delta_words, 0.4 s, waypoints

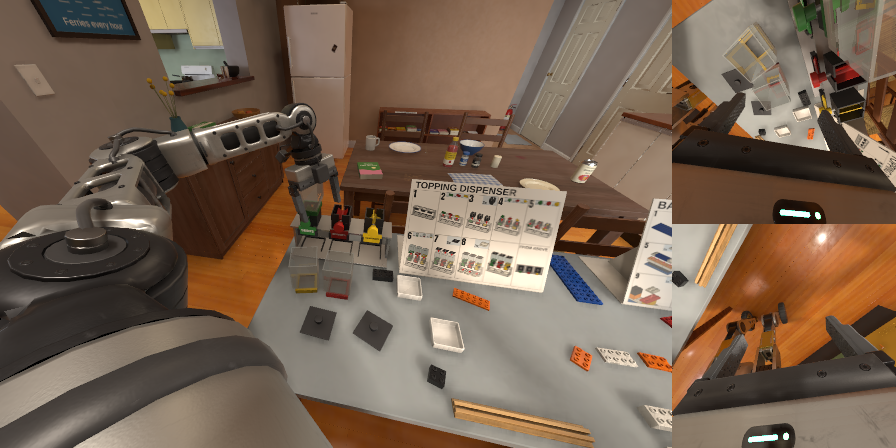R 347 319 -107, 0 100 0, 71 0 -71, 110. L -38 319 481, 20 98 -10, 72 -8 69, 102. Base. Head 45 38. Camera 579, 0 61 79, 100 0 0

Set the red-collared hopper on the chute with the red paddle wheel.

R right 0 L right 24 down 50 near 45 tipnear 6 ccw 26 tipright 4 B500500500
